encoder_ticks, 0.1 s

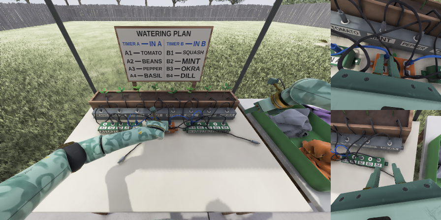R joints 95 75 -93 95 104 -63 19, 559 -426 198, 48 16 -86, 34 -94 1, 34. L joints 59 16 -78 90 31 -89 103, 592 42 68, 76 1 -64, 0 -100 -1, 13. Torso joints 313. Base. Head 0 43. Camera 157 0 575, 73 0 -68, 0 -100 0
3129,2896,993,3133,3233,1329,2262,34,2722,2235,1156,3071,2398,1037,3222,13,313,0,0,2048,2047,2537

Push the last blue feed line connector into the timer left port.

3129,2892,993,3128,3235,1329,2260,34,2716,2228,1147,3042,2388,1066,3216,0,313,0,0,2048,2047,2537
